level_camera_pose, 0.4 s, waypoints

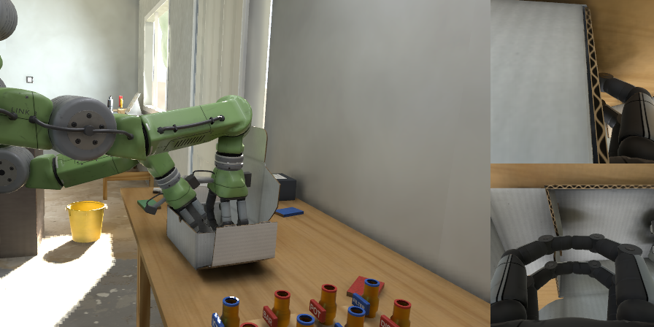R -28 307 870, -2 100 8, -46 -8 88, 0, tips 19 -5 127, 18 5 128, -18 6 128, -18 -5 128. L -97 356 1044, 49 83 25, -46 1 89, 6, tips 18 13 128, 18 -9 127, -18 -10 128, -18 12 128. Base. Camera 372, 1 17 99, 100 -6 0
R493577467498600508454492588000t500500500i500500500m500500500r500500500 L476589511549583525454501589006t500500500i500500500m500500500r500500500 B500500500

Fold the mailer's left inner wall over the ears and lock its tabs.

R494577468497600507454492588000t500515489i500474479m500475480r500525480 L477590511549583525454501589000t500497499i500502500m500503499r500495498
